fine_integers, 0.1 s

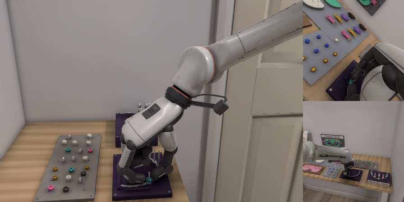R 524 -197 18, 0 0 -100, 100 -2 0, 4, tips 24 48 155, 26 83 157, 9 62 97, -14 59 86, -31 57 78. Base. Camera 737 351 440, -35 -87 -36, -93 37 1
52442,-19690,1782,22363,21990,-23,373,2418,4776,15496,2557,8318,15672,944,6239,9686,-1440,5923,8582,-3079,5714,7753,0,0,0

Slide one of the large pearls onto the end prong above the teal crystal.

52440,-19836,3554,22355,21982,-20,332,2424,4860,15497,2505,8439,15670,894,6242,9973,-1439,5650,9087,-2968,5501,8162,17,-2,0
